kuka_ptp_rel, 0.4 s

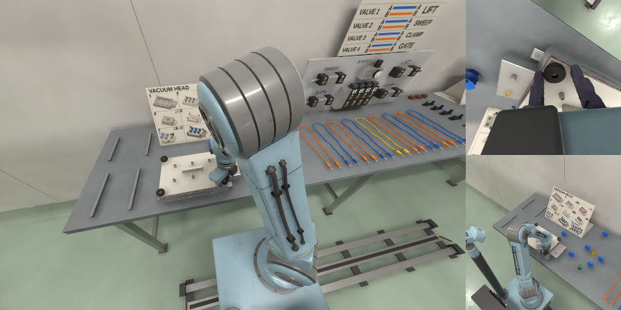R joints -55 19 -41 135 14 37 127, 374 117 77, 0 0 -100, -64 77 0, 39. Torso joints 499. Base. Camera 17 168 624, 65 -14 -75, -21 -98 0

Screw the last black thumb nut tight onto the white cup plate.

PTP_REL {A1 9.20, A2 -1.13, A3 12.64, A4 -1.61, A5 -7.24, A6 -0.95, A7 -34.30}
